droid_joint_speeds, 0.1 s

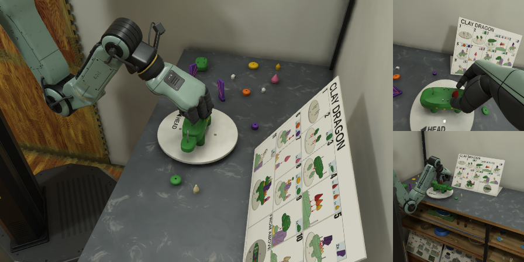R joints 49 15 126 13 -102 18, 482 -336 120, 27 21 -94, 59 -81 -1, 17, tips 20 31 148, 20 81 150, 8 52 89, -13 48 80. Torso joints 555. Base. Camera 251 -992 715, 24 68 -69, 94 -34 -1

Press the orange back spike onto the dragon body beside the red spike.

[-0.05, 0.21, 0.19, -0.01, -0.38, 0.12, 0.86, 0.000, 0.000, 0.000, 0.000, 0.000, 0.000, 0.000, 0.000, 0.000, 0.000, 0.000, 0.000, -0.001, 0.000, 0.000, 0.00]
